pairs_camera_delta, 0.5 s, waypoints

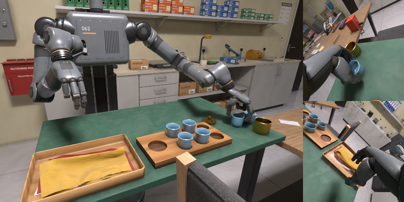R -251 -1 600, -1 94 34, 56 28 -78, 61, tips 17 8 124, 27 85 125, 6 86 125, -13 40 67. L 390 72 803, 0 94 34, -93 -12 34, 50, tips 17 -14 124, 27 -80 124, 6 -81 125, -13 -40 66. Base. Camera 381, 1 -94 -34

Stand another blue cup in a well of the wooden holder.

R: position x=+0 y=+0 z=+0 grip=+1 thumb thumb_x=+0 thumb_y=+0 thumb_z=+0 index index_x=+0 index_y=+0 index_z=+0 middle middle_x=+0 middle_y=+0 middle_z=+0 ring ring_x=+0 ring_y=+0 ring_z=+0 | L: grip=-19 thumb thumb_x=+0 thumb_y=-7 thumb_z=-1 index index_x=+0 index_y=+5 index_z=+0 middle middle_x=+0 middle_y=+4 middle_z=+0 ring ring_x=+0 ring_y=+0 ring_z=-4
